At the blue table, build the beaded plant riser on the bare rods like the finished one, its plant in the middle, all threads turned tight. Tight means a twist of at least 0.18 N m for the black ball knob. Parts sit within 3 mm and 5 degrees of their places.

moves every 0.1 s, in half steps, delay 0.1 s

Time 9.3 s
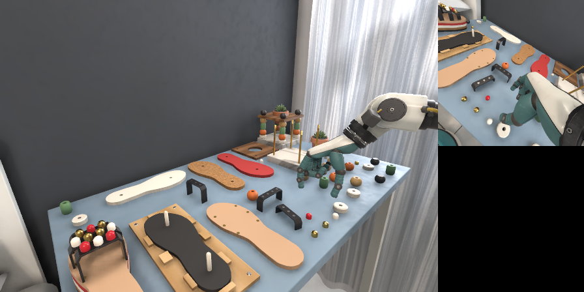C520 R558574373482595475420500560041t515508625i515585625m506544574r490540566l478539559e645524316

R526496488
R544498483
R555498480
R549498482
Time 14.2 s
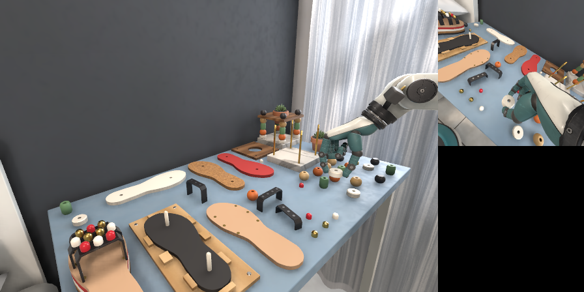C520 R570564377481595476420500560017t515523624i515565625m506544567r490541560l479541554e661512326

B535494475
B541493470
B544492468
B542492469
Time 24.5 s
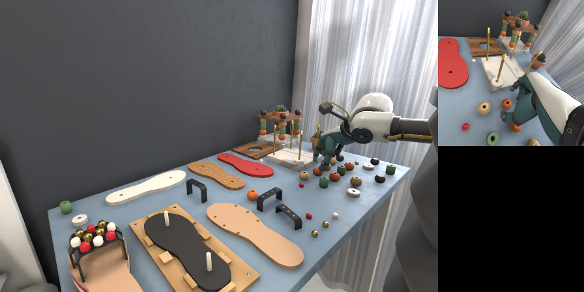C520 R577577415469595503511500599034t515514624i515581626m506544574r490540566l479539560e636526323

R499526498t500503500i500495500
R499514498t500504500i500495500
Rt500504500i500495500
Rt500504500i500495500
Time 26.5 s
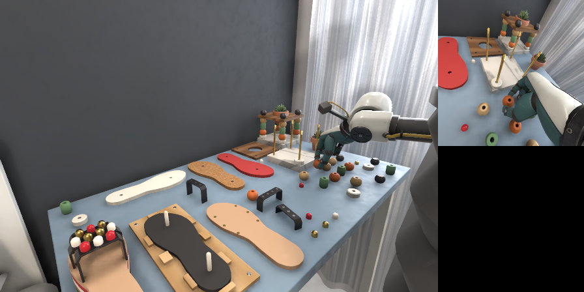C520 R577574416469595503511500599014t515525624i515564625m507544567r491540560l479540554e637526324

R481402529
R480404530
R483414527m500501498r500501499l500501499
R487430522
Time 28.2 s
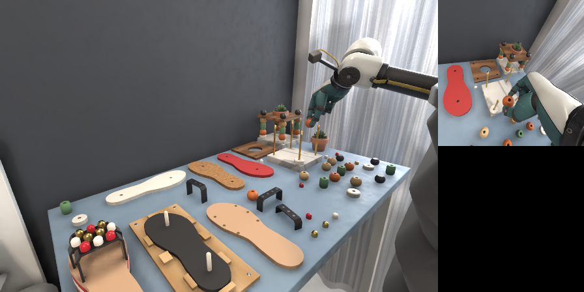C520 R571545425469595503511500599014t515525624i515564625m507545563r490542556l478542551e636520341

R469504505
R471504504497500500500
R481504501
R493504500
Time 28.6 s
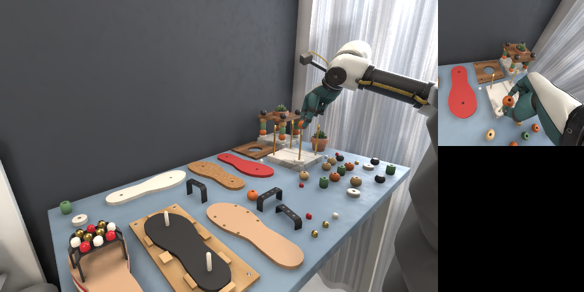C520 R565546426469595501511502599014t515525624i515564625m507545563r490542556l478542551e628523340

R500506497
R500506497
R499506498
R499504498
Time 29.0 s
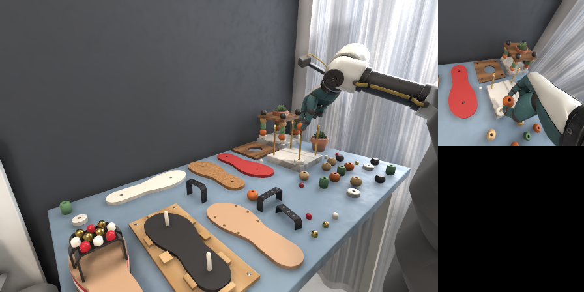C520 R565548426469595501511502599014t515525624i515564625m507545563r490542556l478542551e626524340

R499502498
hold
hold
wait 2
R498514497t500511498r500501500
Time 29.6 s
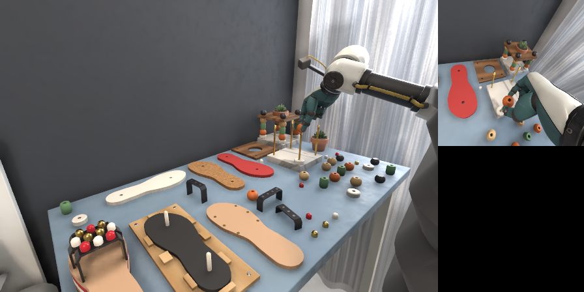C520 R565549426469595501511502599014t515525624i515564625m507545563r490542556l478542551e626524339

R498536497
R499562498
R499576498
R499578498
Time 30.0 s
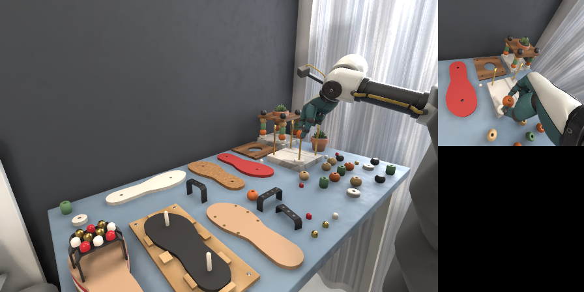C520 R565554426469595501511502599014t515525625i515564625m507545563r490543556l478542551e625526337

R499570498
R499550498
R499530498
R499512498
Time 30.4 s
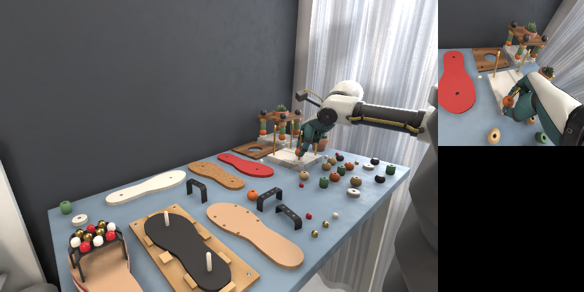C520 R565570426469595501511502599014t515525625i515564625m507545563r490543556l478542551e622528333

hold
hold
Rt500508498i501492498
R499492498t500503499i500497499
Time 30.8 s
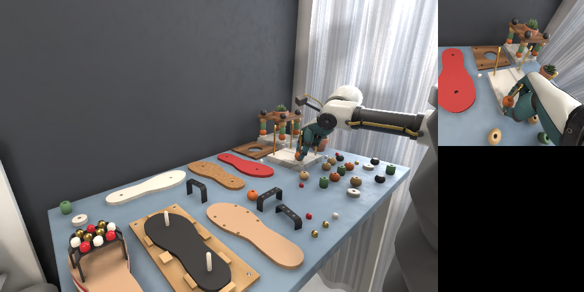C520 R565573426469595501511502599014t515525625i515564625m507545563r490543556l478542551e621528333

R499478498t500499500i500501500
R499458498t500497500i500503500
R499430498t500495500i500505500
R499408498t500485500i500517500m500499505r500499502l500499501
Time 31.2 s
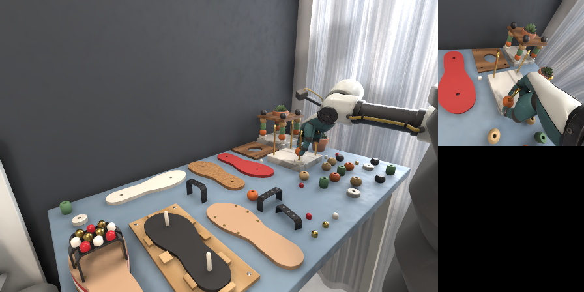C520 R565569426469595502511502599017t515523625i515566625m507545563r490543556l478542551e622527333

R499400498t500489500i500514500m500498507r500498506l501498506
R499408496t500493500m500498507r500499504
R501428482t500499500m499500506r500499503l500499503
R507454465500500500500m499500505r500500502l500500502
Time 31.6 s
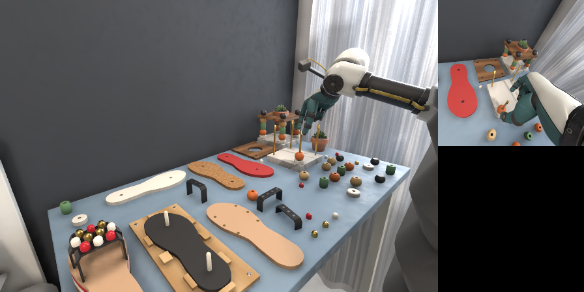C520 R565549426469595502511502599035t515512625i515581625m507543570r490541561l479539556e626525338

R514476438l500500502
R520490419502500499500r500500502
R519510414r500500502l500500502
R516530424
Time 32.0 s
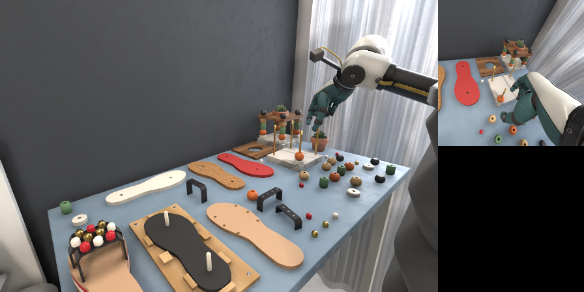C520 R569545413469595503511501599035t515512625i515581625m506543574r490541563l478539558e633525333

R512558435500500500500r500500502
R510580446
R508590457502500499500r500499501
R507588462r500499501
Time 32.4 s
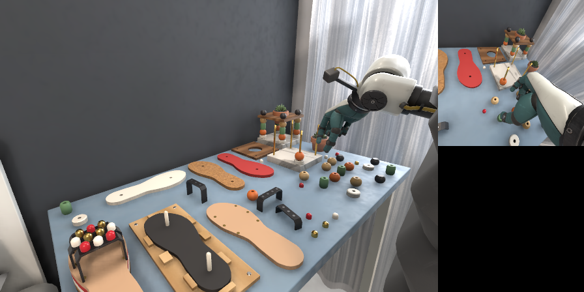C520 R572556401469595503511501599035t515512625i515581625m506543574r490541565l478539560e636527316

R504570475
R501548487
R498524497
hold
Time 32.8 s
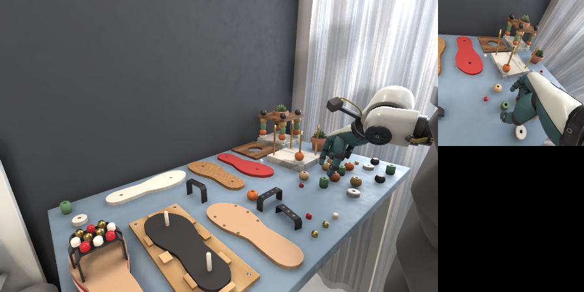C520 R573571396470595504511500599035t515512625i515581625m506543574r490540566l478539560e635528306

hold
hold
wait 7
R500512500t500504500i500495500
R500526500
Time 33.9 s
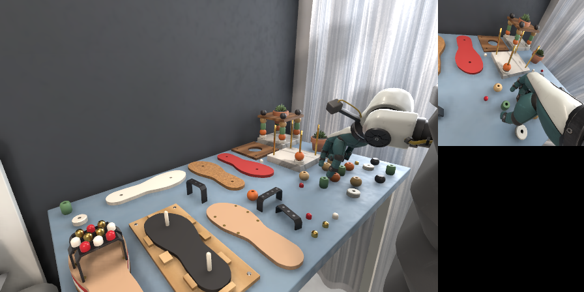C520 R573572396470595504511500599035t515512625i515581625m506543574r490540566l478539560e634528306

R500534500t500505500i500495500
R498532501t500504500i500495500
R497530500t500504500i500495500
R499524498t500504500i500495500
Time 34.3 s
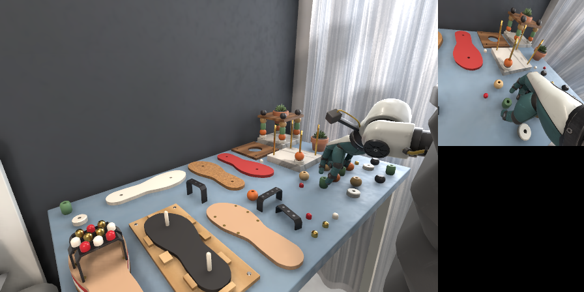C520 R574578396470595503511500599028t515517625i515575625m506543574r490540566l478539560e633528305

R499514498t500505500i500495500
Rt500505500i500495500
Rt500505500i500495500
Rt500506500i500495500
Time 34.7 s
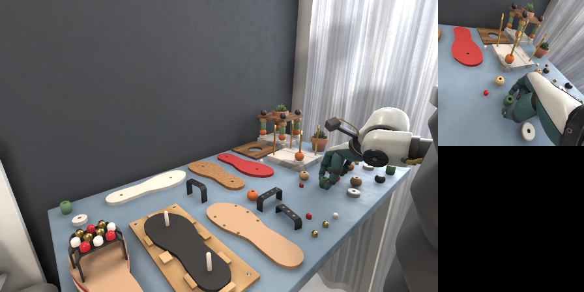C520 R574582396470595504511500599020t515522625i515570625m506543574r490540566l478539560e633529305

Rt500506500i500495500
Rt500506500i500495500
Rt500506500i500495500
Rt500502499i500498499
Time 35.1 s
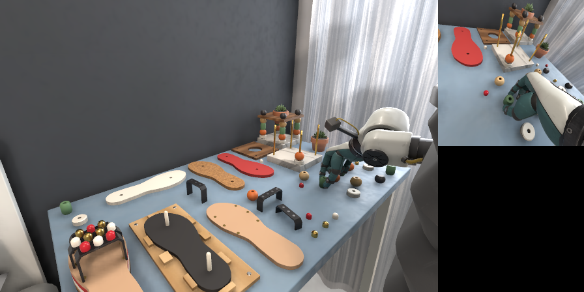C520 R574582396470595504511500599011t515528625i516565626m506543574r490540566l478539560e633529305

Rt501506498i501494498m500500499r500500499l501500499
Rt501510497i501490497m500500497r500500497l501500497
hold
Rt501510497i501490497m500500497r500500497
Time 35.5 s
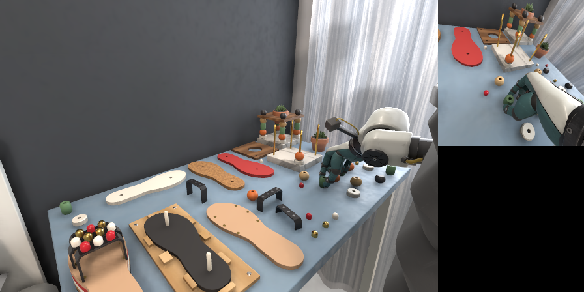C520 R574582396470595504511500599009t515529624i516563625m506543574r490540566l479539559e633529305

Rm500500497r500500497l500500498
R498498501m500500497l501500498
Rm500500497r500500497l501501498
Rm500500497r500500497l500501498
hold
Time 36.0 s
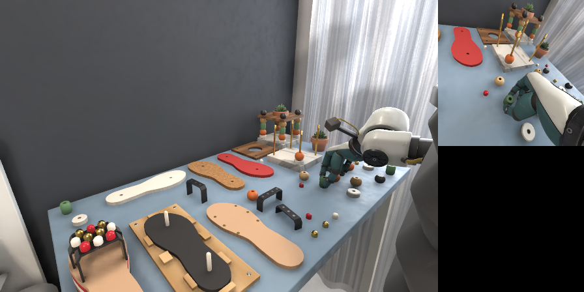C520 R574582396470595504511500599009t515529624i515562625m506544568r491540560l479540555e633529305

Rm500500497r499501498l500500498
hold
R497490500m500500497r499501498l500501498
R497474500
R498456507m500501498r500501499
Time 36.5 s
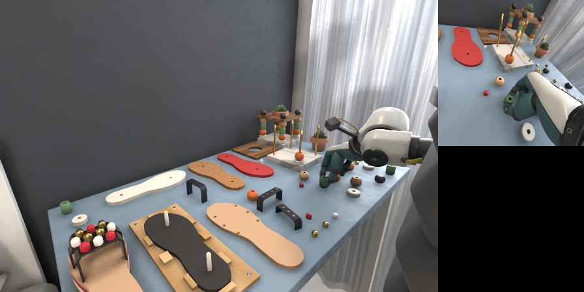C520 R574582396470595504511500599009t515529624i515562625m506544565r490541558l479540552e633529305

R497440520
R494430539
R491426556m500501500r500502499
R491424566
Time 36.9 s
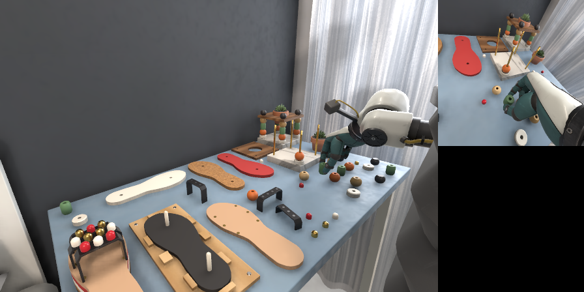C520 R573570400469595504511500599009t515529624i515562625m506545562r490541557l478541551e635528310

R492420570
R491422569
R491424566
R491432559
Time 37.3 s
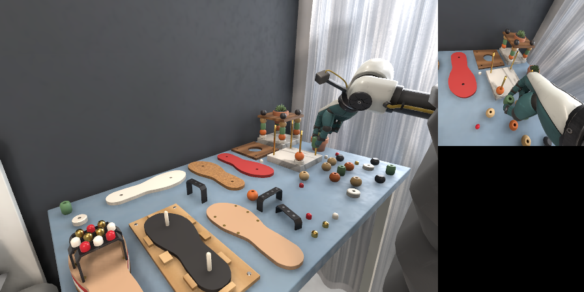C520 R572555414469595503511500599009t515529624i515563625m506545562r490543556l478541551e636525328

R493444548
R496464532
R499488518
R498502507
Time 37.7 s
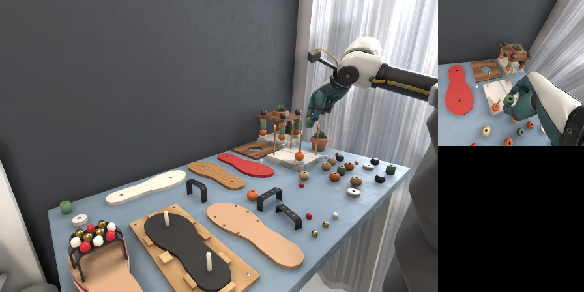C520 R570544425470595503511500599009t515529624i515563625m506545562r490543556l478541551e635521340

hold
hold
hold
hold
hold
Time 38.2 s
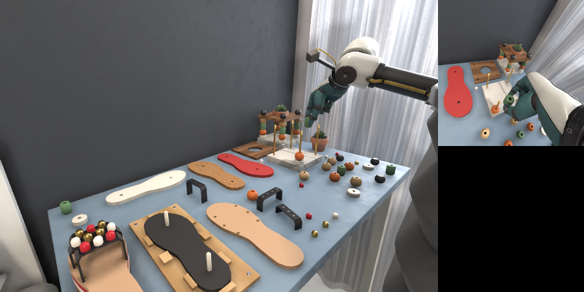C520 R570545426470595503511500599009t515529624i515563625m506545562r490543556l478541551e634521341

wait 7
R489498498
R480500500
R473502500
R476504500t500510498
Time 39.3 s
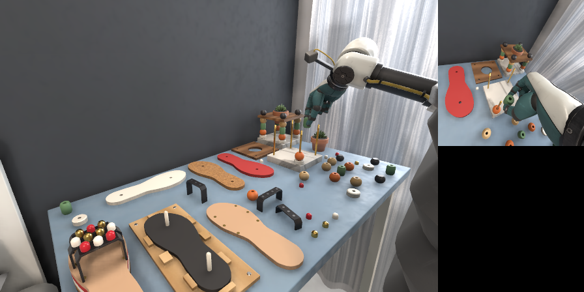C520 R569545426470595503511500599009t515529624i515563625m506545562r490543556l478541551e631522340

R484504499
R493504500
R499506498
R499506498
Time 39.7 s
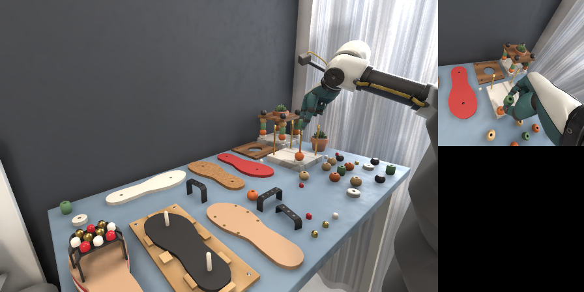C520 R565546426470595503511500599009t514529624i515562625m506545562r490543556l478541551e626524339

R499506498
R499504498
hold
hold
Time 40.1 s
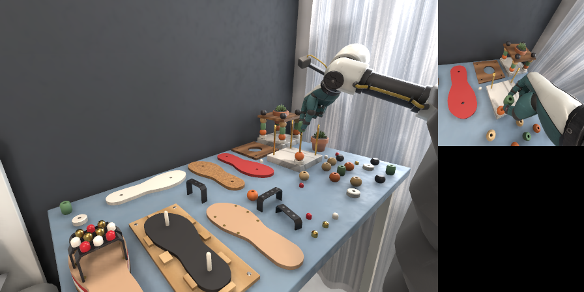C520 R565548426470595503511500599009t514529624i515562625m506545562r490543556l478541551e626525338

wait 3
R499510498
R499526498
R498546497
R498558497
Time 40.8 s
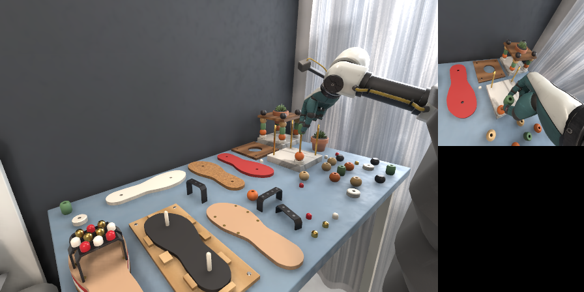C520 R565550426470595503511500599009t514529624i515562625m506545562r490543556l478541551e626525337

R499558498
R499548498
R499534498
R499522498
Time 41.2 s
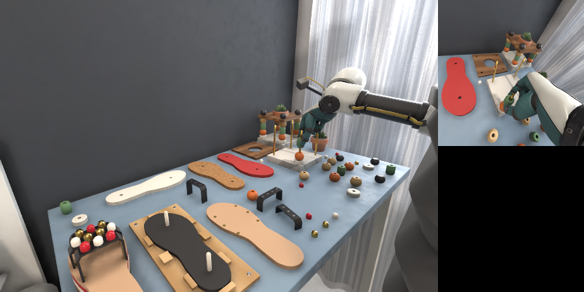C520 R565563426470595503511500599009t514529624i515563625m506545562r490543556l478541551e623527334

R499510498
hold
hold
hold
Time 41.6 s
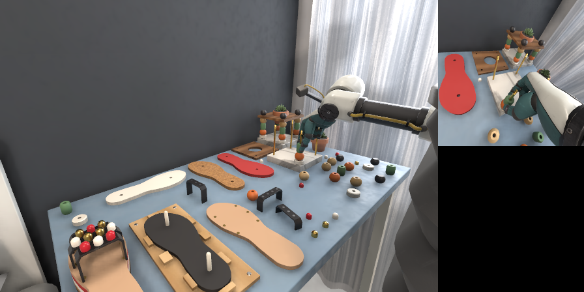C520 R565566426470595504511500599009t514529624i515563625m506545562r490543556l478541551e623527333

R499496498t501505499i501495499
R499492498t500501500i500499500
R499478498t500498500i500502500
R499460498t500496500i500504500
R499434498t500490500i500511500m500500502r500499502l500499502
R499418498t501481500i500520500m500497504r500497503l500499504
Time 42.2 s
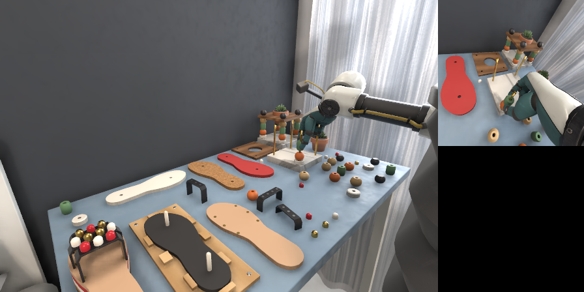C520 R565562426469595504511500599013t514527625i515565625m506545562r490543556l478541551e623527333

R502426496t501484500i500516500m500498507r500498506l500499503
R507446492m500498508r500499504l501499505
R519474481m500500506
R529500469t500499500m500501505r500500502l501499504
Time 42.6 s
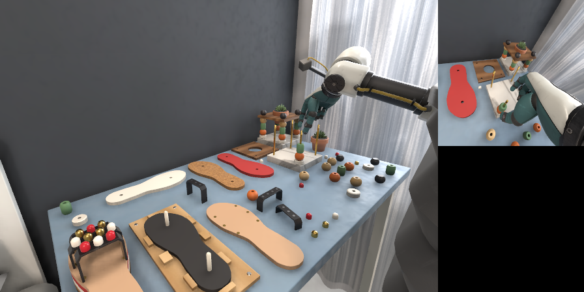C520 R566548425470595504511500599038t515510625i515583625m506543569r490540561l478540555e627525338

R546524454r500500502l500500502
R558538443r500500502
R567548436r500500502l500500501
R569550432r500500502
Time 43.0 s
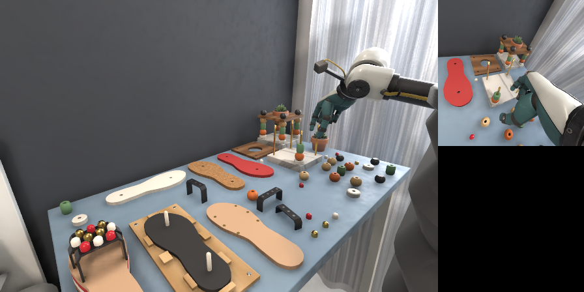C520 R575552417470595504511500599040t515509625i515584625m506544574r490540564l479539559e642521332

R569550432r500500502
R567550436
R559546445
R546542454
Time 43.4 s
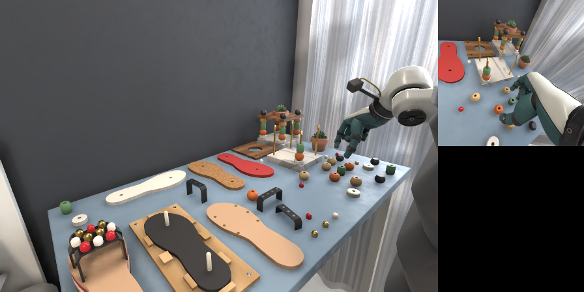C520 R590563404469595504511500599040t515509625i515584625m506544574r490540566l479539560e662511323

R528538470
R512532486
R502520496500500500500
hold
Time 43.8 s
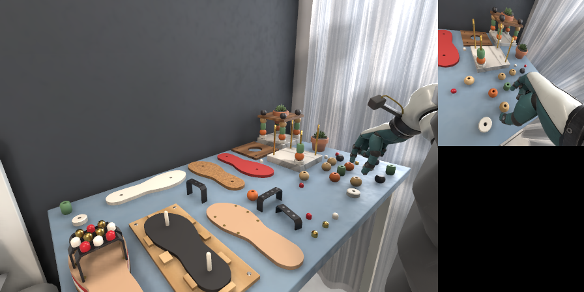C520 R597570397469595504511500599040t515509625i515584625m506544574r490540566l479539560e666507317

hold
hold
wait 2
R497498502
hold
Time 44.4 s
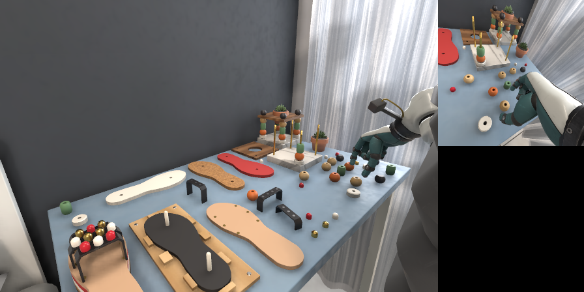C520 R597572397469595504511500599040t515509625i515584625m506544574r490540566l479539560e666508316

hold
hold
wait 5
R496512498t500503500i500495500
R496526498
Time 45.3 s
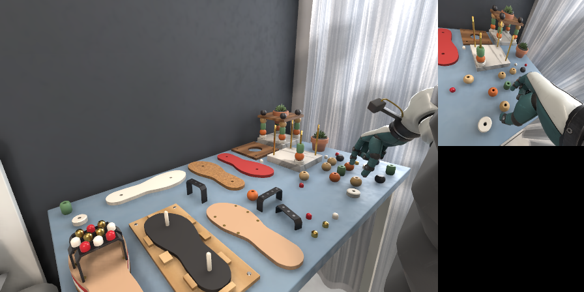C520 R597572397469595504511500599040t515509625i515584625m506544574r490540566l479539560e666508316

R496532498t500504500i500495500
R497532500t500503500i500495500
R497530500t500503500i500495500
R497524500t500503500i500495500
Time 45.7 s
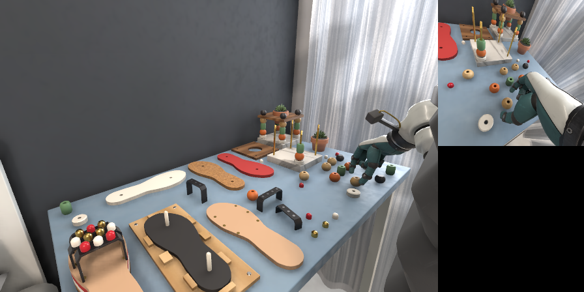C520 R597579397469595504511500599033t515512625i515578625m506544574r490540566l479539560e661513313

R497514500t500504500i500495500
Rt500505500i500495500
Rt500505500i500495500
Rt500505500i500495500
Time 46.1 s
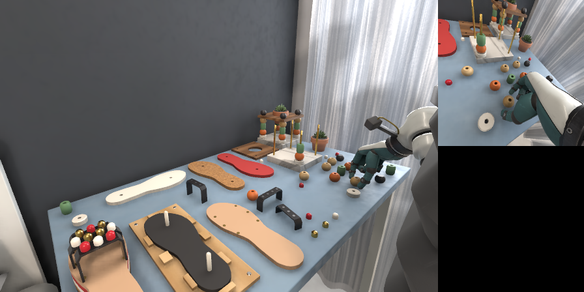C520 R597582397469595504511500599025t515517625i515571626m506544574r490540566l479539560e659515311

Rt500505500i500495500
Rt500505500i500495500
Rt500506500i500495500
Rt500506500i500494500
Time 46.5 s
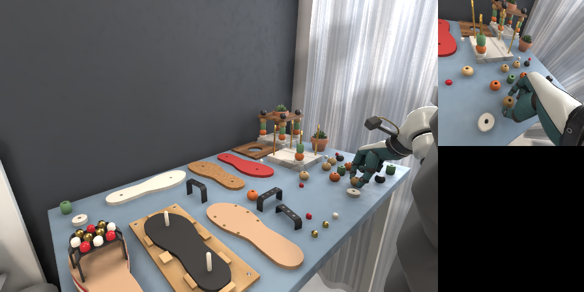C520 R597582397469595504511500599016t515523625i516565626m506544574r490540566l479539560e659515311

Rt500503499i500497499
Rt500506498i500493498m500500499r500500499l500500499
Rt501511497i502489496m500500497r500500497l501500497
R497488500
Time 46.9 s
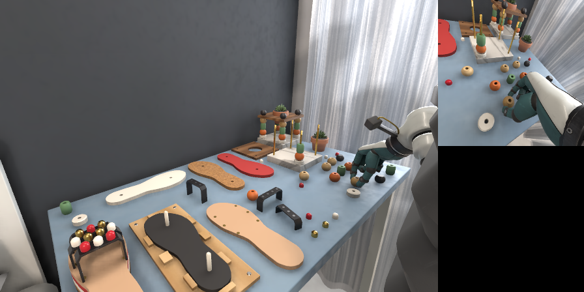C520 R597582397469595504511500599014t515524624i515564626m506544574r490540565l478539559e659515311

R496470501t501511498m500500497r500500497
R490452507m500500497r500500497l501500497
R480440520t501512498m500500497
R466434538m500500497r500500497
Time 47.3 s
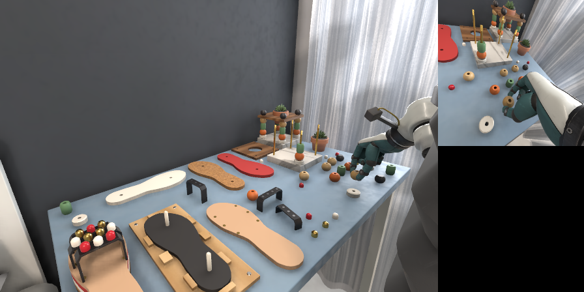C520 R596577398469595504511500599014t515525624i516563625m506544570r490540562l479539556e662512313

R450430554m500500497r500500497l500500498
R442426562
R437424566m500500497r499501498l500501498
R438426565
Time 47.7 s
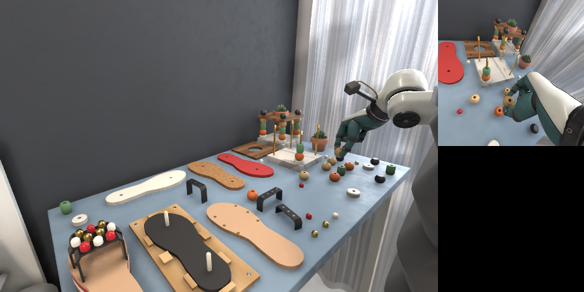C520 R586561409469595504511500599013t515525625i516563625m506544567r491540558l479539553e658513324

R438426565m500500497r499501498
R445432560m500501498r500501499l500501499
R454442549
R468462534
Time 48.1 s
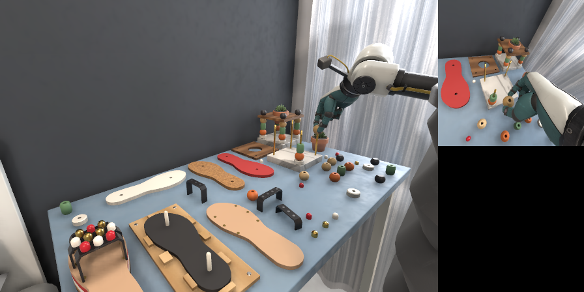C520 R576549420469595503511500599014t515525625i516563625m506544564r490541557l479541552e643519337

R479486518t502511497r500501499l500501499
R490500507
R496502501
hold
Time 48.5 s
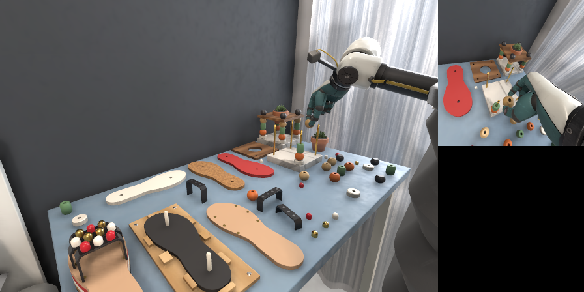C520 R571545425469595503511500599014t515525624i516564625m506545563r490542556l478542551e635521341

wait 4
R500496497
hold
hold
hold
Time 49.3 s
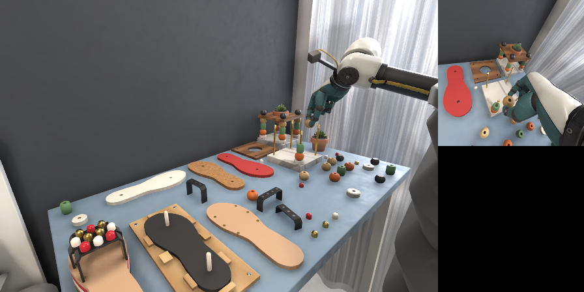C520 R571545425469595504511500599014t515525624i516564625m506545563r490542556l478542551e635521340

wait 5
R486500501
R474502502
R468502504
R472504503
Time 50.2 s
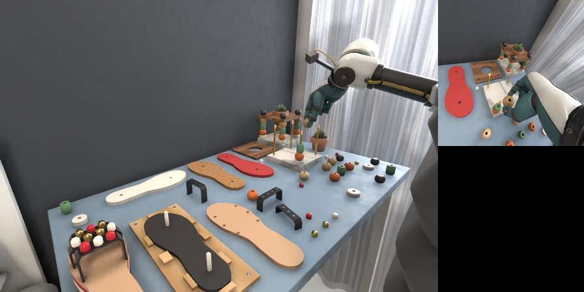C520 R569545426469595504511500599014t515525624i516564625m506545563r490542556l478542551e631522340

R484504502
R493506500
R499506498
R499506498
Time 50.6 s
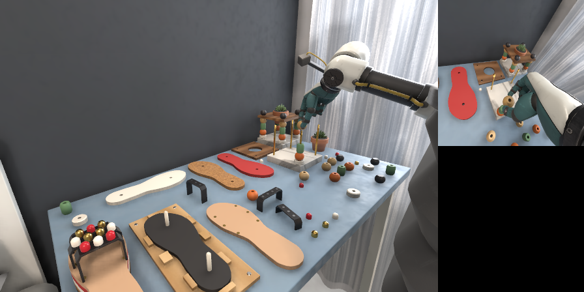C520 R565547426469595504511500599014t515525624i516564625m506545563r490542556l478542551e626524339

R499506498
R499504498
hold
hold
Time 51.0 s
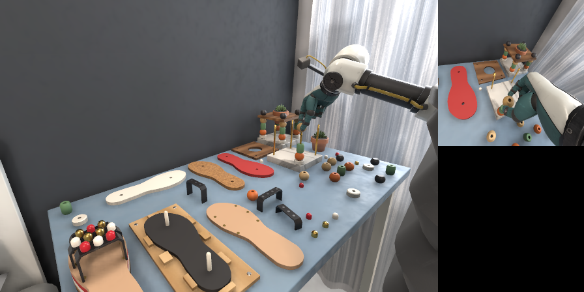C520 R565549426469595504511500599014t515525624i516564625m506545563r490542556l478542551e625525338

R499498498
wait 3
R499510498
R499524498
R500536497
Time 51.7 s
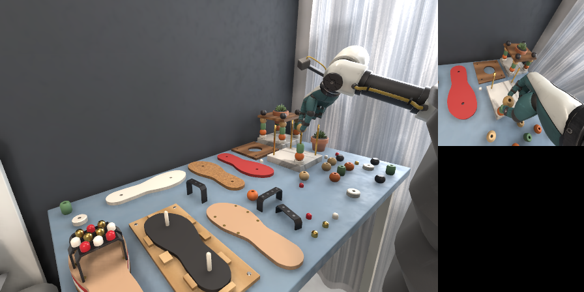C520 R565550426469595504511500599014t515525624i516564625m506545563r490542556l478542551e625525338

R498536497
R498532497
R499522498
R499510498
